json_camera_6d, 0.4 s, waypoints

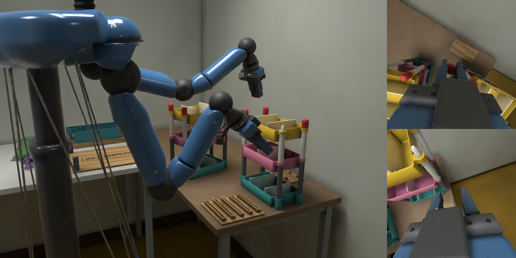R 236 62 1151, 68 64 36, 26 26 -93, 46. L 284 -158 1547, 28 82 50, 68 19 -70, 23. Base. Camera 636, -1 -96 -27
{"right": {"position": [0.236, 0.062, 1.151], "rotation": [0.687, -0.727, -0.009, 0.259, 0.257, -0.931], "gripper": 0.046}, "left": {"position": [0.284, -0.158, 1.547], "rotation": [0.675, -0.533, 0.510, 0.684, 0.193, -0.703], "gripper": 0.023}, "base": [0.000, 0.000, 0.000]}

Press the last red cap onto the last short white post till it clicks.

{"right": {"position": [0.236, 0.061, 1.151], "rotation": [0.687, -0.727, -0.009, 0.260, 0.257, -0.931], "gripper": 0.046}, "left": {"position": [0.298, -0.116, 1.406], "rotation": [0.789, -0.501, 0.357, 0.516, 0.225, -0.826], "gripper": 0.000}, "base": [0.000, 0.000, 0.000]}
